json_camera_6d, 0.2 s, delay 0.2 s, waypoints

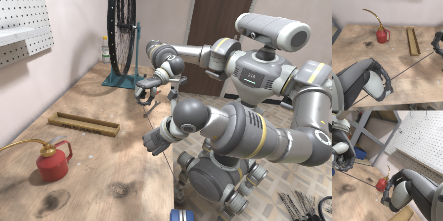R -88 -17 609, -35 92 16, -70 -14 -70, 0, tips 16 31 91, 17 43 91, 6 37 55, -8 35 49, -18 35 44. L -26 92 533, 9 30 95, 91 -41 4, 0, tips 14 -33 90, 16 -43 91, 6 -37 57, -8 -34 51, -18 -34 47. Camera 1413, 13 -83 -54
{"right": {"position": [-0.088, -0.017, 0.609], "rotation": [0.625, 0.356, -0.695, -0.698, -0.143, -0.702], "gripper": 0.000, "thumb": [0.016, 0.031, 0.091], "index": [0.017, 0.043, 0.091], "middle": [0.006, 0.037, 0.055], "ring": [-0.008, 0.035, 0.049], "little": [-0.018, 0.035, 0.044]}, "left": {"position": [-0.026, 0.092, 0.533], "rotation": [-0.402, -0.862, 0.309, 0.911, -0.411, 0.037], "gripper": 0.000, "thumb": [0.014, -0.033, 0.090], "index": [0.016, -0.043, 0.091], "middle": [0.006, -0.037, 0.057], "ring": [-0.008, -0.034, 0.051], "little": [-0.018, -0.034, 0.047]}}

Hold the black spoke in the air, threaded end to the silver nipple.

{"right": {"position": [-0.088, -0.017, 0.609], "rotation": [0.625, 0.364, -0.691, -0.697, -0.140, -0.703], "gripper": 0.000, "thumb": [0.017, 0.035, 0.088], "index": [0.017, 0.040, 0.089], "middle": [0.006, 0.037, 0.056], "ring": [-0.008, 0.035, 0.048], "little": [-0.018, 0.034, 0.044]}, "left": {"position": [-0.026, 0.091, 0.534], "rotation": [-0.397, -0.863, 0.312, 0.913, -0.406, 0.036], "gripper": 0.000, "thumb": [0.014, -0.035, 0.089], "index": [0.016, -0.040, 0.089], "middle": [0.005, -0.037, 0.057], "ring": [-0.008, -0.035, 0.051], "little": [-0.018, -0.034, 0.047]}}
